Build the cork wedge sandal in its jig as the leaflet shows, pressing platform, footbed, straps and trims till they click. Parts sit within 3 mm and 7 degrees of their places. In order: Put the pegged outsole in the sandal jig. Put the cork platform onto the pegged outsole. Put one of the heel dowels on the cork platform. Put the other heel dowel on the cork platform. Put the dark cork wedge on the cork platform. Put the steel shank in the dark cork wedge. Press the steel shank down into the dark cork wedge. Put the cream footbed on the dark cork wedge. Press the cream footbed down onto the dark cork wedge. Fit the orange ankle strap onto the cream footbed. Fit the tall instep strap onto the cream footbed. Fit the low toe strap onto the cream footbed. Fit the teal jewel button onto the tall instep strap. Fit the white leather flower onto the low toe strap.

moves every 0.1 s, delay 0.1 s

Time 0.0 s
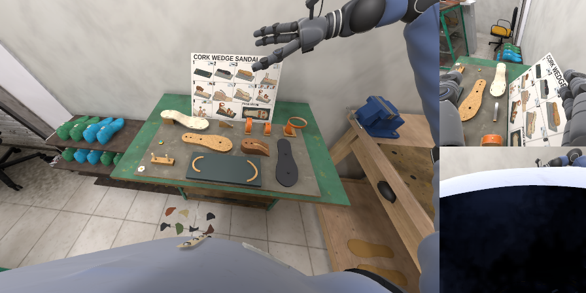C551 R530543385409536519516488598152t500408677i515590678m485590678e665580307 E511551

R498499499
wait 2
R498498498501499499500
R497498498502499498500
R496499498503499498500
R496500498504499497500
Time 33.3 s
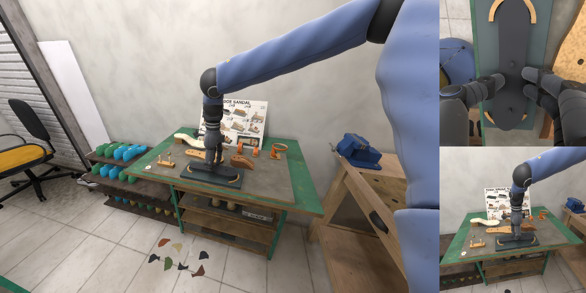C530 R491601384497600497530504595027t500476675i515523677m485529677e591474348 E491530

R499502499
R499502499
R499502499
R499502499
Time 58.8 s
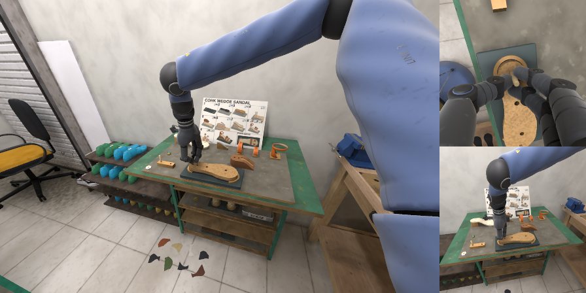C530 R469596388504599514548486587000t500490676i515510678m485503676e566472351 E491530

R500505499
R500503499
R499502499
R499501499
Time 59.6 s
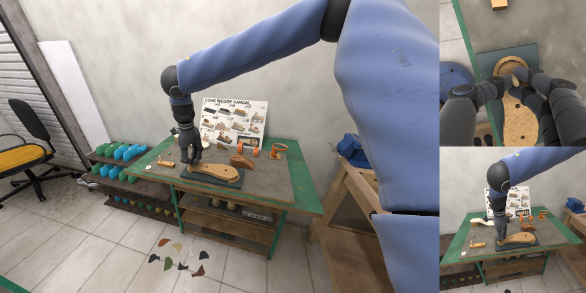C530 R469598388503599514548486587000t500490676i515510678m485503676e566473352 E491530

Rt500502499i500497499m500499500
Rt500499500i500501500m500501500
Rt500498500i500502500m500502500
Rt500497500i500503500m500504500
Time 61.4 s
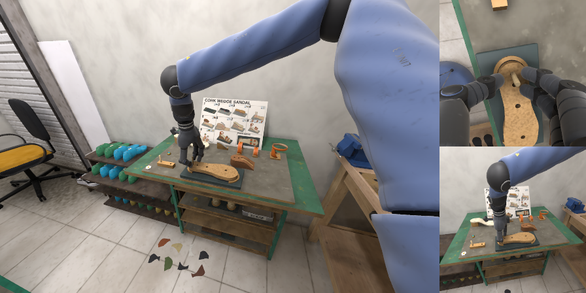C530 R469596388504599514548486587024t500476677i515522678m485522678e566472351 E491530

R500475499
R499478499
R499486499
hold
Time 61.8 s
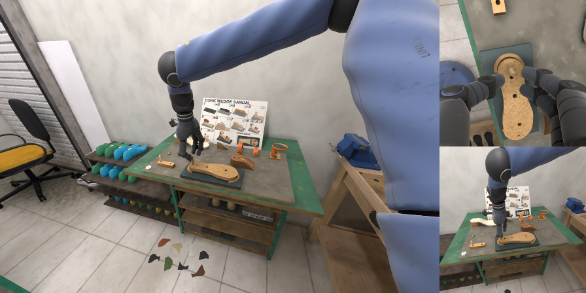C530 R469588388503599514548486587023t500476676i515522678m485522678e567468349 E491530

R499499499
hold
R498497499501500500500
R494492500504499503500
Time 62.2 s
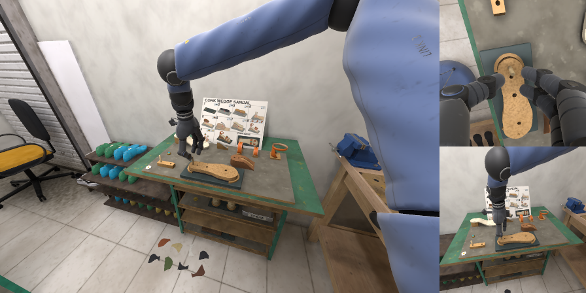C530 R469588388503599515548486587023t500476676i515522678m485522678e567468348 E491530

R488486501507499507500e512496495
R477486504513498513500
R466489507517497517500
R455495510514497516500
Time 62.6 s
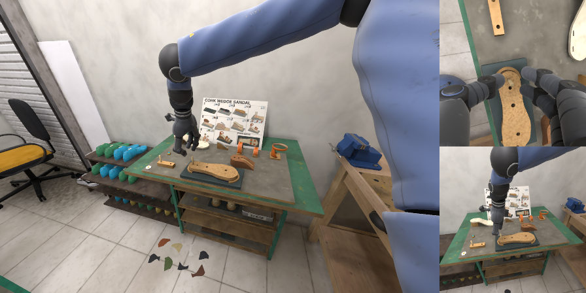C530 R459583391487594531548479585023t500476676i515522678m485522678e573468347 E491530

R448499513508498511500
R443505516499498501500
R445508515491498493500
R454511513487499488500e427517511
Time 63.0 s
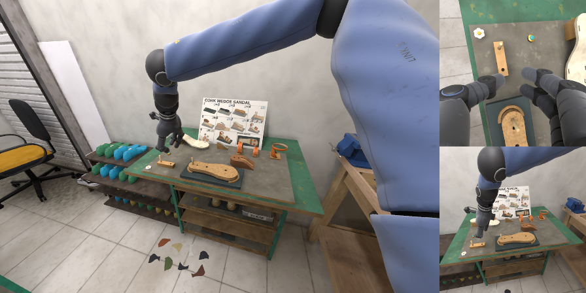C530 R437584398483594530547481586023t500476676i515522678m485522678e554472352 E491530

R467513510485500486500e427521509
R476514506486501488500
R484515503491501491500
R492512501496500495500
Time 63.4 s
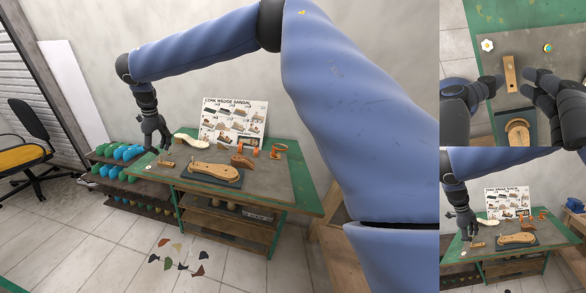C530 R427591401500599511545490589023t500476676i515522678m485522678e529479354 E491530

R496505499499500498500
hold
R500499499
hold
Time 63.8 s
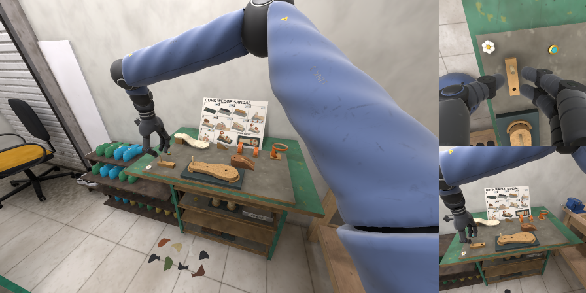C530 R426593401502600510545491589023t500476676i515522678m485522678e526480354 E491530

R499504500
R499512499
R499518499
R500521499e496511506
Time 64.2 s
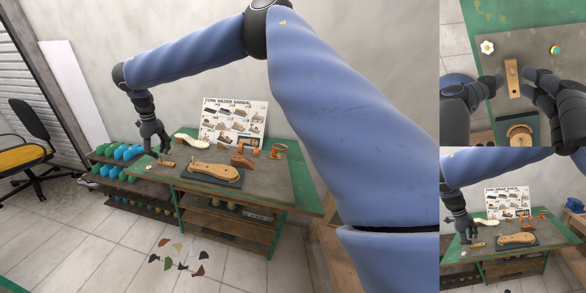C530 R426597401502600510545490589023t500476676i515522678m485522678e526483356 E491530

R500519499
R499512498
R499507499
hold
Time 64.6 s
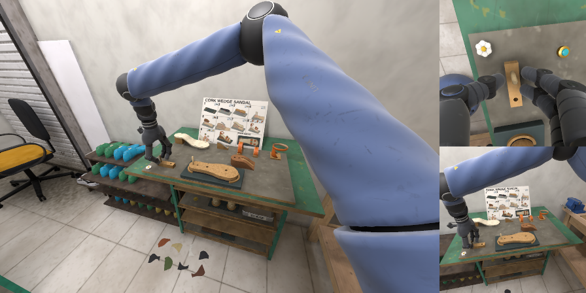C530 R426604401502600510545490589023t500476676i515522678m485522678e525485357 E491530

hold
hold
Rt500505500i500495500m500496500
hold
Rt500505500i500495500m500496500
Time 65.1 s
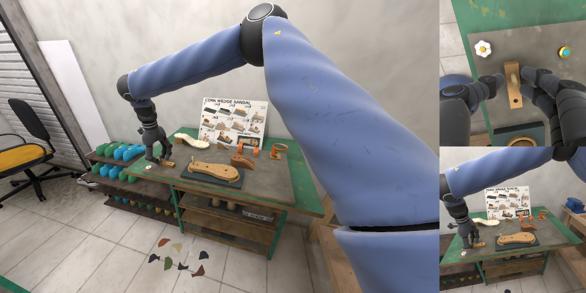C530 R426604401502600510545490589017t500480677i515519678m485520678e525486357 E491530

Rt500505500i500495500m500496500
Rt500505500i500495500m500496500
Rt500505500i500495500m500496500
Rt500505500i500495500m500496500
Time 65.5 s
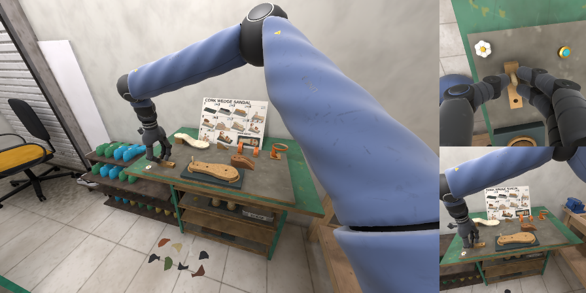C530 R426604401502600510545491589007t500485676i515514678m485516678e525486357 E491530

Rt500505500i500495500m500496500
Rt500505500i500495500m500496500
Rt500499500i500499500m500496500
Ri500500499m500495500
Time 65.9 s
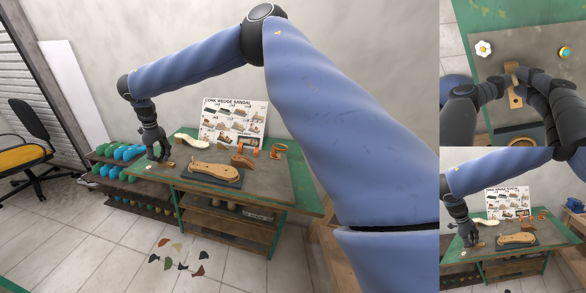C530 R426604401502600510545491589000t500489677i515511679m485511678e525486357 E491530

Rm500495500
Rt500506498i500495498m500499499
Rt500511496i500492498m500497498
Rt500514495i500488496m500495497
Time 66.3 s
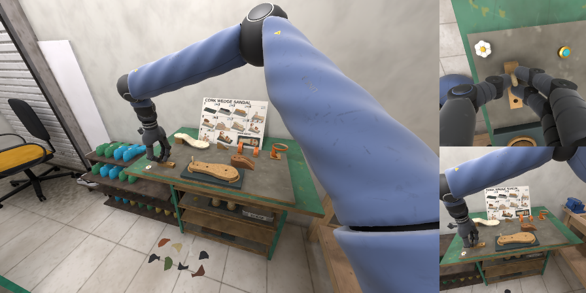C530 R426604401502600510545491589000t500490676i515511678m485507677e525486357 E491530

Rt500511495
Rt500510496i500487495
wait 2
R499490499
R500480498
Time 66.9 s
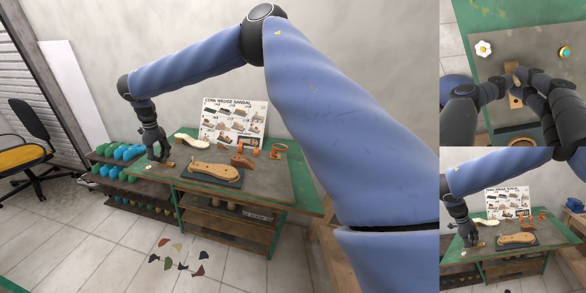C530 R426604401502600510545491589000t500491676i515511679m485505676e525485357 E491530

R502472497
R508470496
R523470492500502500500
R538474488500504500500
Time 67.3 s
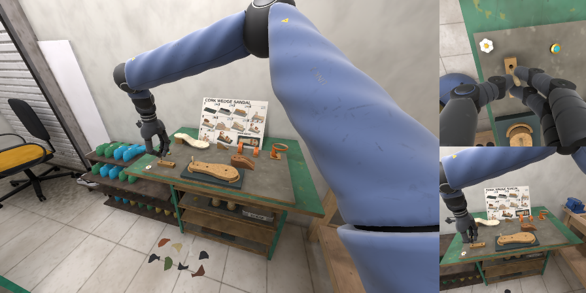C530 R429593400502599510545490589000t500491676i515511679m485505676e531478354 E491530

R548483485499504500500
R548494485499504500500
R536505488
R522511492499502499500
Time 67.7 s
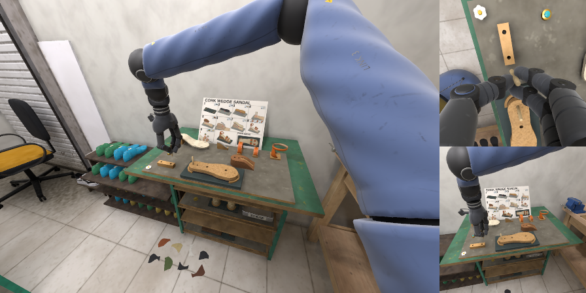C530 R448587395501599510550491586000t500491676i515511679m485505676e550474354 E491530

R509509496
hold
hold
hold
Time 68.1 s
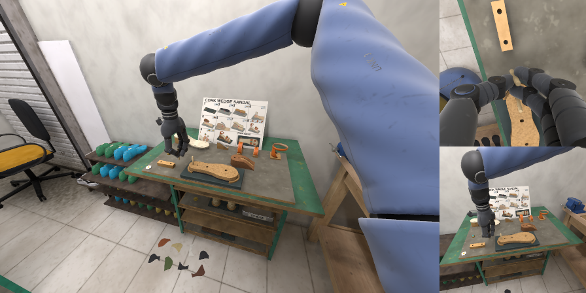C530 R452590393502600509551491585000t500491676i515511679m485505676e553475354 E491530

hold
R501489498t500509496i500486494
R503477497501500500500
R511466495
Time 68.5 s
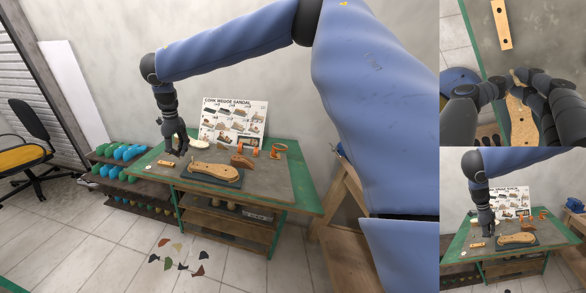C530 R452587393502600509551491585000t500491676i515511679m485505676e554473352 E491530

R520462492502500499500e519477482
R528470489503500499500e522470474
R533482488503500499500e526474476
R532500488502500499500e527491489
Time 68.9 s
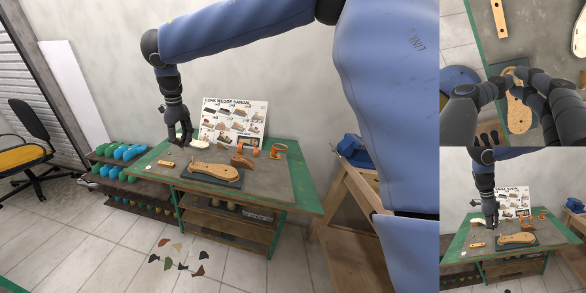C530 R462574390502599513551487585000t500491676i515511679m485505676e564462343 E491530

R528516491502500499500e525504500
R519531494e516513509
R512536496e508516514
R505531497
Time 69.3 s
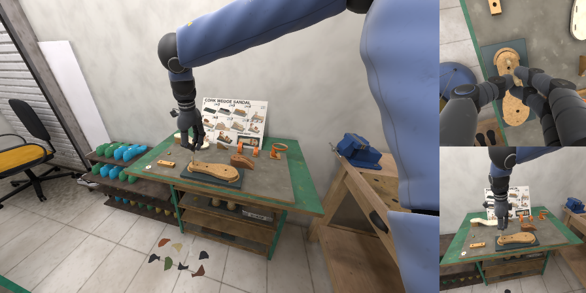C530 R473583387503599515551485585000t500491676i515511679m485505676e571465345 E491530

R501522497
R499510498
hold
hold
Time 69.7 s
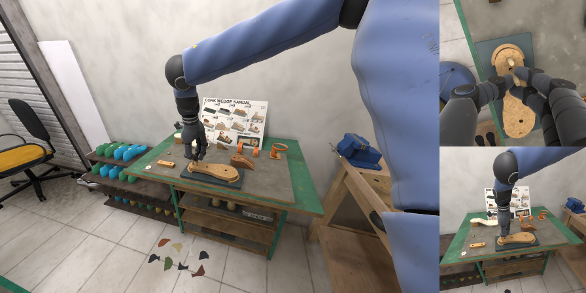C530 R474591387503599515551485585000t500491676i515511679m485505676e571468347 E491530

hold
hold
R499500499501500499500
R499502499
R499503498
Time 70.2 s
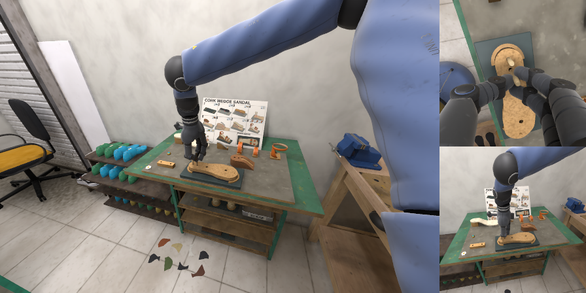C530 R474592387504599516551484585000t500491676i515511679m485505676e570468347 E491530

R499503498
R499503499
R499503499t500508497
R499504499
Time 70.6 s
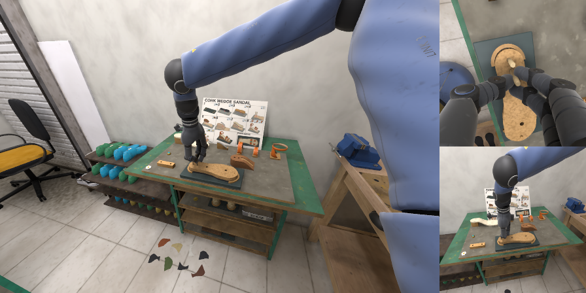C530 R474594387504599516551484585000t500491676i515511679m485505676e570469348 E491530

R499504498
hold
R499500499
hold
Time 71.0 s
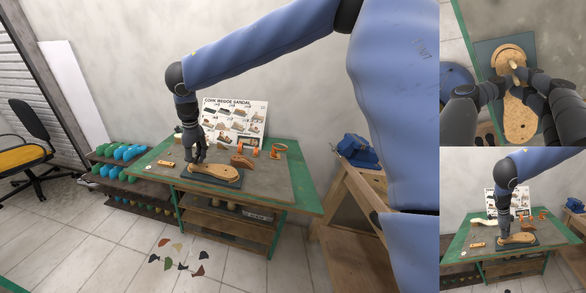C530 R474595386504599516551484585000t500491676i515511679m485505676e570469349 E491530

hold
R500501499
R500504499i500485493
R499505499
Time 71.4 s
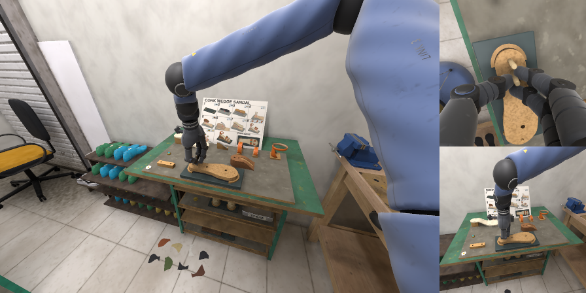C530 R474596387504599516551484585000t500491677i515511679m485505676e570470349 E491530

R499504499
R499502499
hold
hold
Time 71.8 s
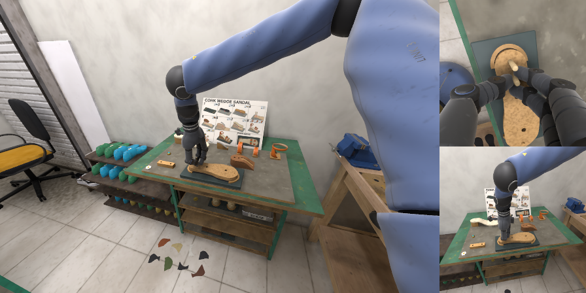C530 R474598387504599516551484585000t500491677i515510678m485505676e570471350 E491530

R499498499
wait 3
Rt500504498i500493497m500499499
Rt500501500i500499500m500499500
Rt500498500i500501500m500502500
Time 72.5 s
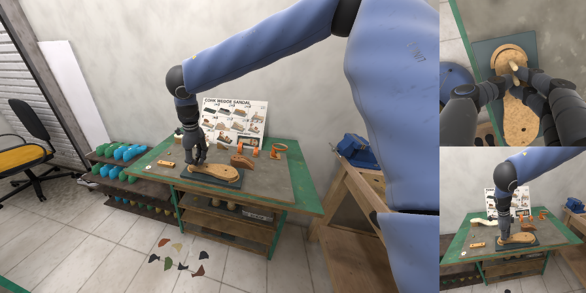C530 R474597387504599516551484585000t500490677i515511679m485505676e570471350 E491530

Rt500497500i500502500m500503500
Rt500496499i500503499m500505500
Rt500491500i500507499m500509501
Rt500488500i500511499m500513502
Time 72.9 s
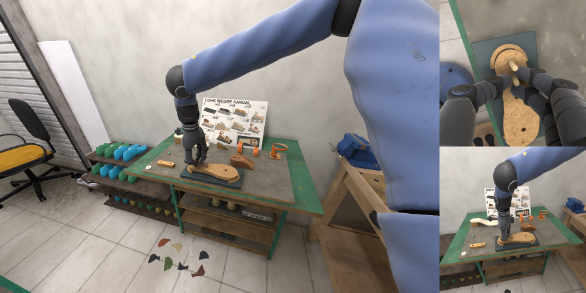C530 R474597387504599516551484585004t500485676i515515678m485510676e570471350 E491530

Ri500508500m500512502
Rt500495500
Rm500504501
Rm500502500
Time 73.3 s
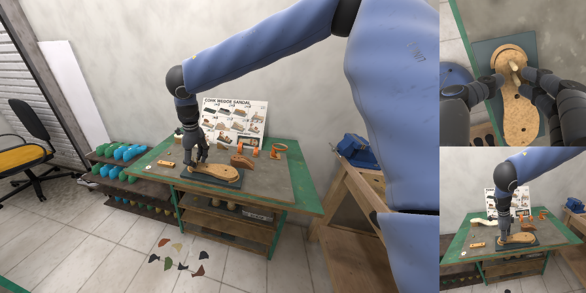C530 R474597387504599516551484585023t500476677i515522678m485521678e570471350 E491530

hold
hold
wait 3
R499493499
R499483499
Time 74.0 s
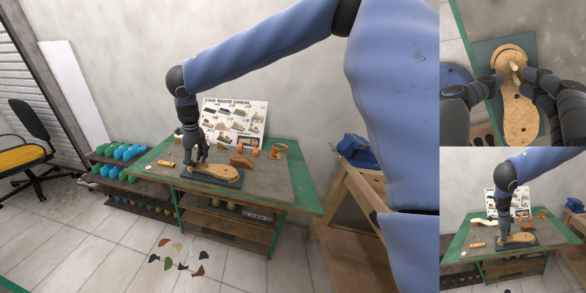C530 R474597387504599516551484585024t500476677i515522678m485522678e570470350 E491530

R500476498
R500476498
R499482499
R499491499
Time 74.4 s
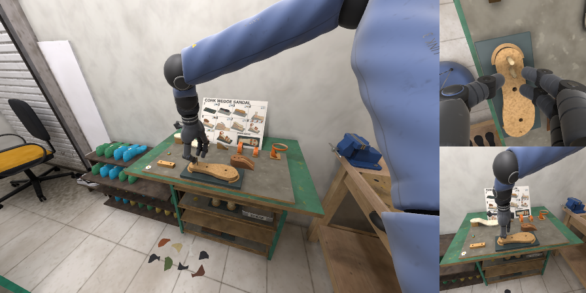C530 R474588387504599516551484585024t500476677i515522678m485522678e571466346 E491530

hold
R499499499
hold
R503495500502499502500t500492500i500508500m500509500
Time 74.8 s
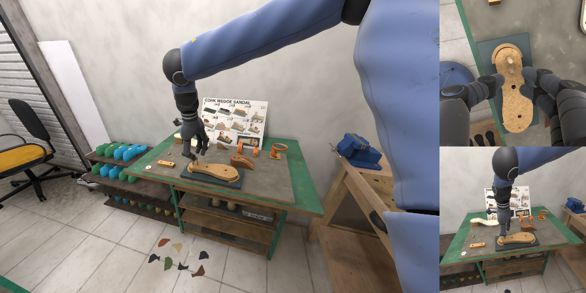C530 R474587387504599516551484585024t500476677i515522678m485522678e571466346 E491530

R510488501506498506500t500483500i500517500m500517500e532498492
R520484503512497511500t500481500i500519500m500519500e552494482
R529487505518495513500e567498478
R535491507521494513500e575509481
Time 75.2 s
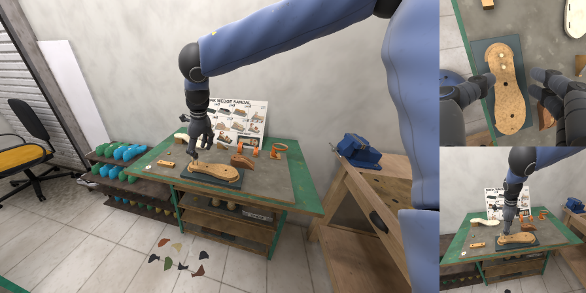C530 R481582389490594532549477584060t500458677i515540678m485540678e590464339 E491530

R544495511519493508500e572515482
R554498516514493501500e565517482
R558503519504493496500e558522485
R559508520493493494500e554526488
